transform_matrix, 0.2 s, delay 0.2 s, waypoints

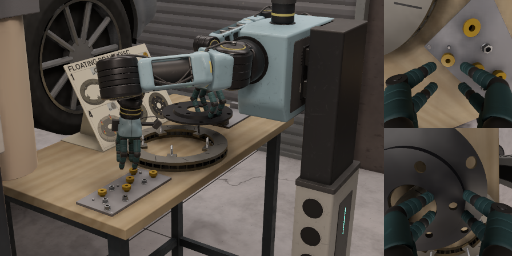R 363 -134 953, -4 0 -100, -97 24 4, 39, tips 17 -27 130, 19 29 131, -19 29 131, -19 -28 131. L 403 244 903, 7 8 -99, -75 66 0, 35, tips 19 26 131, 19 -25 131, -19 -25 131, -19 25 131. Base. Camera -565 1375 1546, 52 -78 -35, -84 -55 0
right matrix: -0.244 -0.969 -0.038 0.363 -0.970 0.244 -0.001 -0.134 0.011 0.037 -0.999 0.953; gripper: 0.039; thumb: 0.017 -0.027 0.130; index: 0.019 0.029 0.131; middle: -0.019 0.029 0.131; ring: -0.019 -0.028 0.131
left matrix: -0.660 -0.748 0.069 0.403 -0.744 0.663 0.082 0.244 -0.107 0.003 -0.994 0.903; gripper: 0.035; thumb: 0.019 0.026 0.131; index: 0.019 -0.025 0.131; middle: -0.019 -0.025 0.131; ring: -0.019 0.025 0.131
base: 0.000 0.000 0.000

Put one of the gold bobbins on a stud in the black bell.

right matrix: -0.422 -0.906 -0.030 0.353 -0.907 0.422 0.004 0.012 0.009 0.029 -1.000 0.955; gripper: 0.025; thumb: 0.019 0.003 0.118; index: 0.017 -0.017 0.106; middle: -0.021 -0.017 0.105; ring: -0.021 0.017 0.106
left matrix: -0.660 -0.748 0.070 0.402 -0.744 0.664 0.081 0.245 -0.107 0.002 -0.994 0.903; index: 0.019 -0.026 0.131; middle: -0.019 -0.026 0.131; ring: -0.019 0.026 0.131
